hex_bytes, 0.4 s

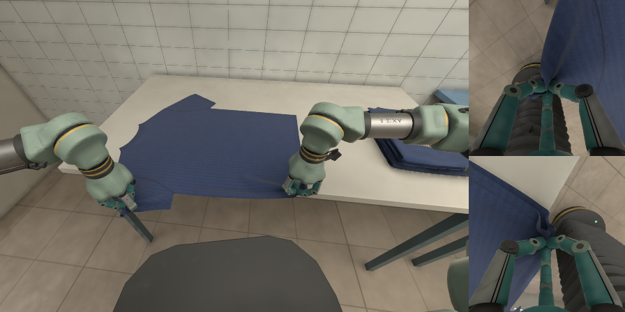R 183 467 310, 0 100 0, -12 0 -99, 2, tips 0 -10 143, 7 3 142, -8 3 143. L -293 463 264, 0 100 0, 13 0 99, 3, tips 0 10 144, 8 -4 143, -8 -4 143. Base. Head -6 46. Camera 502, 0 72 70, 100 0 0

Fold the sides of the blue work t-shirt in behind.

7F691D7FF800800800F208008008008008008008008008007FC6D7800800800800EFC800800800800800800800800800800800800800800
